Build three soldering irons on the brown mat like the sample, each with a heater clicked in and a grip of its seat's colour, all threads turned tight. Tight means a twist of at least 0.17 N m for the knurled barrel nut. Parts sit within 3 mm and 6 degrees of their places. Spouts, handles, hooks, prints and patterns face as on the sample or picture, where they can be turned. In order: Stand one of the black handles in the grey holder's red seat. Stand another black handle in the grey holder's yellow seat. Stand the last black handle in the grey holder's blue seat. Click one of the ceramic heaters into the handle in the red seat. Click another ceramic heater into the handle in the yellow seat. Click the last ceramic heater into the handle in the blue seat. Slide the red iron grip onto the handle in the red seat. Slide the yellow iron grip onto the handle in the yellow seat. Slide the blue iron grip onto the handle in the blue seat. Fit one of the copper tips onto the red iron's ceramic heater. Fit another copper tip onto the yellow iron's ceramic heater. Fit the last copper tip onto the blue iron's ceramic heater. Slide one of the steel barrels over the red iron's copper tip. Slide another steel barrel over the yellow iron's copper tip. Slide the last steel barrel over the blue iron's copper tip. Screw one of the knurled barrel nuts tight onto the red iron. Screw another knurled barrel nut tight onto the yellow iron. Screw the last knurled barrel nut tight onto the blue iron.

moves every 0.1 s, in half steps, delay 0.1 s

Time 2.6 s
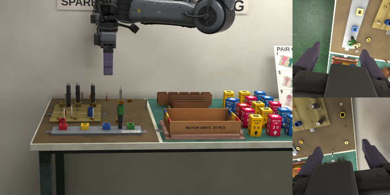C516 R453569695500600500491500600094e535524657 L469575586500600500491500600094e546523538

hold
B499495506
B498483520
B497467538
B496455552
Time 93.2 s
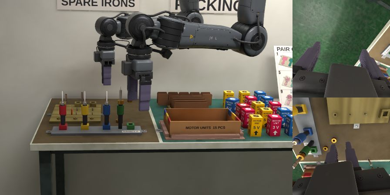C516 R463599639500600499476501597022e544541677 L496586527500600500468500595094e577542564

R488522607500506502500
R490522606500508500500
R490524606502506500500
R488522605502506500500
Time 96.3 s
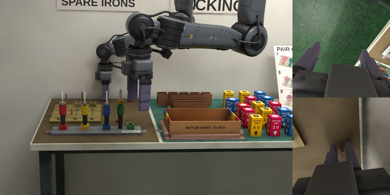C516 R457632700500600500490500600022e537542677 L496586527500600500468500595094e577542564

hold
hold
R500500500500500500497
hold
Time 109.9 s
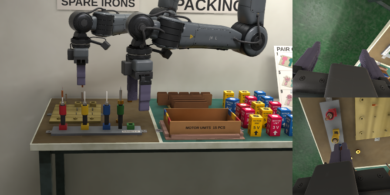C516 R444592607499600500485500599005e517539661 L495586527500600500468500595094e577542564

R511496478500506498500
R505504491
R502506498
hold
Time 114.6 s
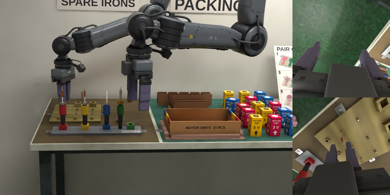C516 R422618637500600500534500594022e506535659 L495586527500600500468500595094e577542564

R498512502500502500500
hold
hold
hold
R498512498
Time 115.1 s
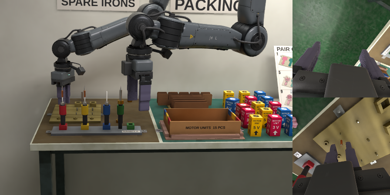C516 R422620638500600500535500594022e504534658 L495586527500600500468500595094e577542564

R498524498
R500534498
R502540500
R500532500
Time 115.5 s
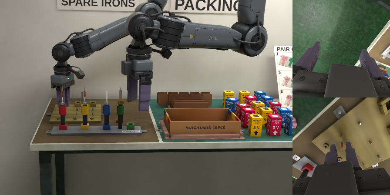C516 R422624638500600500535500594022e502533657 L495586527500600500468500595094e577542564

R498518500
hold
hold
R500500500500500500497
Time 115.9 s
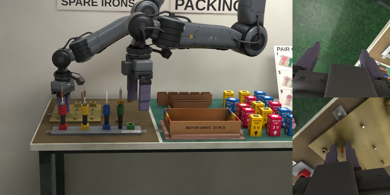C516 R422629638500600500535500594022e499531657 L495586527500600500468500595094e577542564

R500500500500500500497
hold
hold
R502500500500500500497
R500500500500500500497
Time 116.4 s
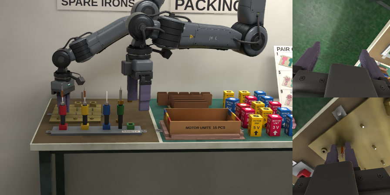C516 R422629638500600500535500594018e499531657 L495586527500600500468500595094e577542564

R500500500500500500497
R500500500500500500497
R500500500500500500497
R500500500500500500497
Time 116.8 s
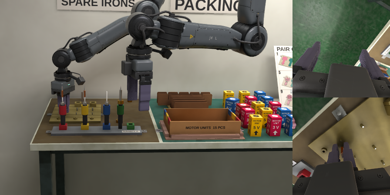C516 R422629638500600500535500594012e499532657 L495586527500600500468500595094e577542564

R500500500500500500497
R500500500500500500497
hold
R500500500500500500497
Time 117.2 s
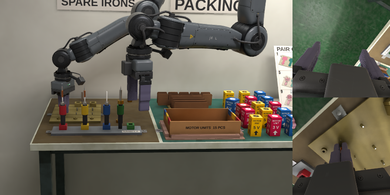C516 R422629638500600500535500594006e499532657 L495586527500600500468500595094e577542564

hold
hold
R500500500500500500506
hold
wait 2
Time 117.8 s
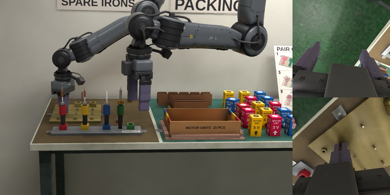C516 R422629638500600500535500594005e499532657 L495586527500600500468500595094e577542564

hold
hold
R500478500
R504456497
R524440481
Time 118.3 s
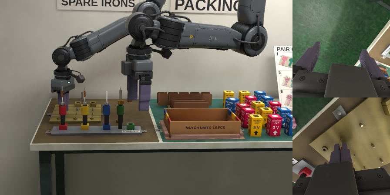C516 R422626637500600500535500594005e500532657 L495586527500600500468500595094e577542564

R546432464
R564434451
R570442448
R569446446
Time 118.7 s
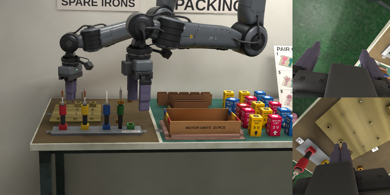C516 R432612629499600500535500594005e513537659 L496586527500600500468500595094e577542564

R569448446
R571448446
R571448446
R571450444
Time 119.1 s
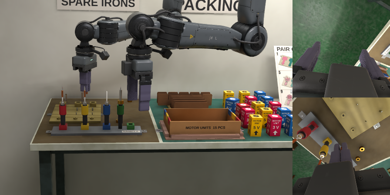C516 R448600618499600500535500594005e522540664 L496586527500600500468500595094e577542564

R569454446
R560462454
R548472463
R531488476
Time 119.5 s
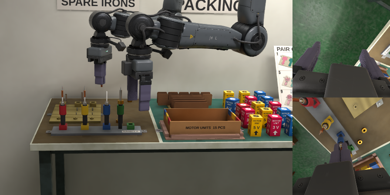C516 R462590607500600500535500594005e523541670 L496586527500600500468500595094e577542564

R518500485
R509506495
R502506498
hold
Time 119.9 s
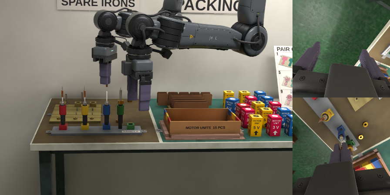C516 R466590604500600500535500594005e523541670 L496586527500600500468500595094e577542564

hold
hold
R500508500
R500514500
R502516500
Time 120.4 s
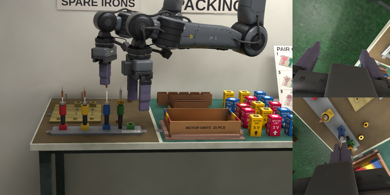C516 R465591604500600500535500594005e524541669 L495586527500600500468500595094e577542564

R500514500
R500512502
R500510500
R500506500
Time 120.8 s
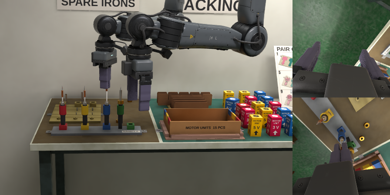C516 R465594604500600500535500594005e525541668 L495586527500600500468500595094e577542564

hold
hold
R500512500
R500526500
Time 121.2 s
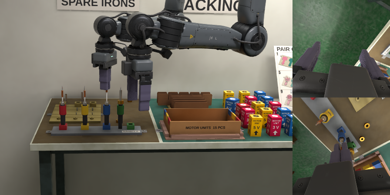C516 R465595604500600500535500594005e526541668 L495586527500600500468500595094e577542564

R502524500
R500514500
hold
hold
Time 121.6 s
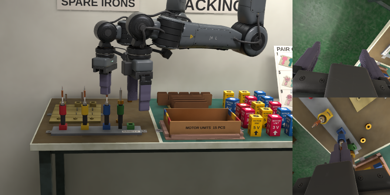C516 R466599604500600500535500594005e527541666 L496586527500600500468500595094e577542564

hold
R500502500500500500517
hold
hold
hold
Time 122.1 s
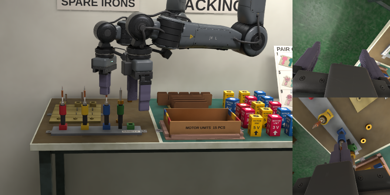C516 R465599604500600500535500594008e527541666 L495586527500600500468500595094e577542564

hold
hold
R500494500
R502476500
R497458504
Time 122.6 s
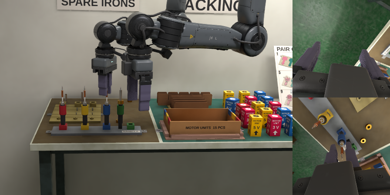C516 R465599604500600500535500594022e527541666 L496586527500600500468500595094e577542564

R480456531
R463466557
R454492579
R449518586
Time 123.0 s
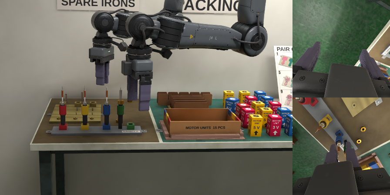C516 R461591610500600500535500594022e525541672 L495586527500600500468500595094e577542564

R447530588
R445532588
R443532588
R445532588
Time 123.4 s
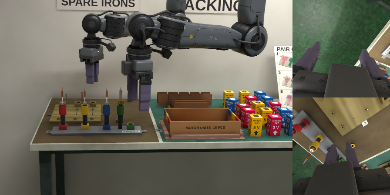C516 R450596630500600500535500594022e527541672 L496586527500600500468500595094e577542564

R447530588
R445530588
R443532588
R445532588
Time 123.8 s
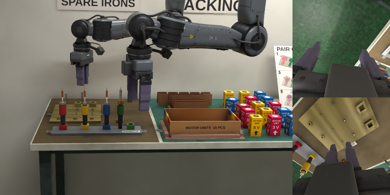C516 R438603649500600500535500594022e524541669 L496586527500600500468500595094e577542564

R447532588
R445532588
R445532588502500502500
R447532586
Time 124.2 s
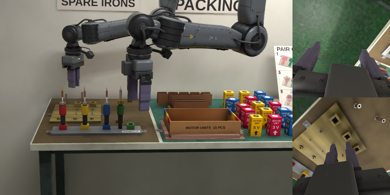C516 R427609666500600499535500594022e514539669 L496586527500600500468500595094e577542564

R457532572
R467528553
R480524531
R490520515
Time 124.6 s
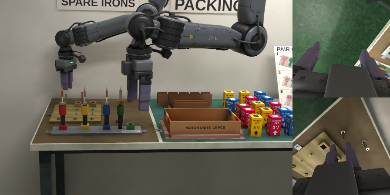C516 R416617685500600500535500594022e501534673 L495586527500600500468500595094e577542564

R499514504
R500508502
hold
hold
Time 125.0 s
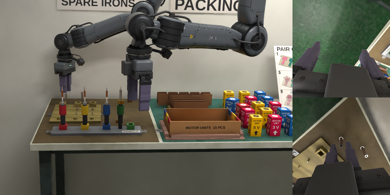C516 R415621687500600500535500594022e498533674 L496586527500600500468500595094e577542564

hold
R500512498
R500524498
R498528498
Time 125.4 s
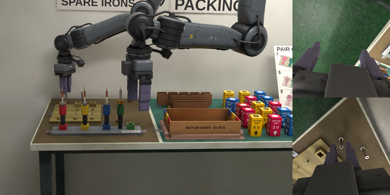C516 R415623686500600500535500594022e498533674 L495586527500600500468500595094e577542564

R498528500
R500524500
R500516500
hold
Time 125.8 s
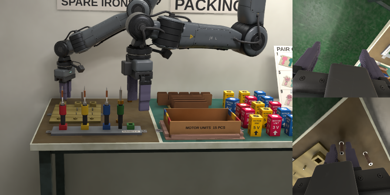C516 R415628686500600500535500594022e494531674 L495586527500600500468500595094e577542564

R500502500
R500500500500500500497
R500500500500500500497
R500500500500500500497
R502500500500500500497
hold
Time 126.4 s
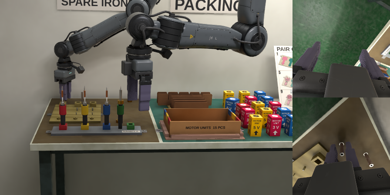C516 R415629686500600500535500594022e493530675 L495586527500600500468500595094e577542564

R500500500500500500497
hold
R500500500500500500497
R500500500
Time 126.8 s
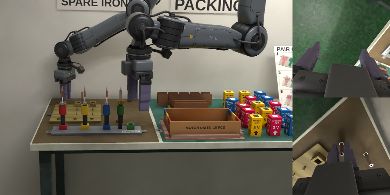C516 R415629686500600500535500594016e493530675 L495586527500600500468500595094e577542564

R500500500500500500497
hold
R500500500500500500497
hold
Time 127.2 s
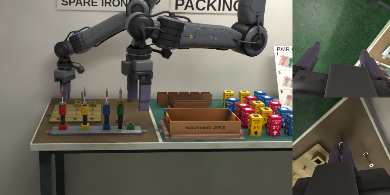C516 R415629686500600500535500594010e493530675 L495586527500600500468500595094e577542564

hold
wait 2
R501478494
R504456483
R508444453
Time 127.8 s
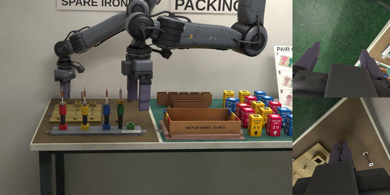C516 R415627686500600500535500594008e495531674 L495586527500600500468500595094e577542564

R512440422
R513444403
R515450401
R515452401
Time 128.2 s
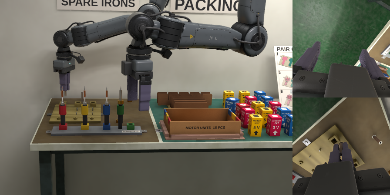C516 R417614671499600500535500594008e504535669 L495586527500600500468500595094e577542564

R517454401
R515454399
R515454399
R515452401
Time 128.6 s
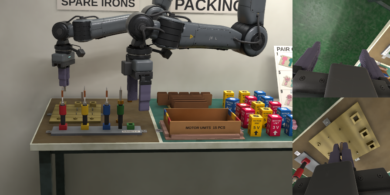C516 R420604649499600501535500594008e508536664 L496586527500600500468500595094e577542564

R515452401
R515454401
R515454401
R515454401
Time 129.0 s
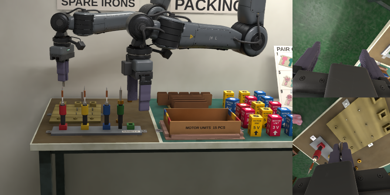C516 R423594630499600501535500594008e506535660 L496586527500600500468500595094e577542564

R513458403
R513468416
R511478434
R506490457
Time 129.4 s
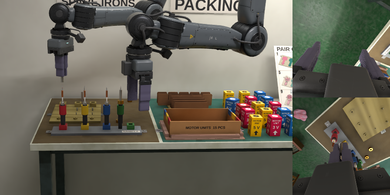C516 R427584607499600501535500594008e502532653 L495586527500600500468500595094e577542564

R503502475
R503506490
R501506496
R500504500
